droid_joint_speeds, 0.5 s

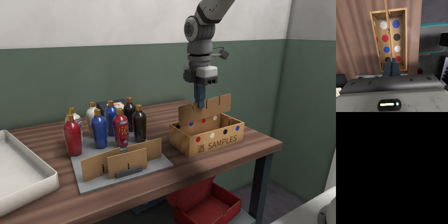R joints 1 22 109 -4 49 -89, 549 -26 142, 0 -6 -100, -100 -1 0, 2. Torso joints 455. Base. Camera -11 407 363, 82 -46 -33, -49 -87 0

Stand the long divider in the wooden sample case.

[0.02, 0.02, 0.02, 0.00, -0.04, -0.02, 1.00, 0.000, 0.000, 0.000, 0.000]
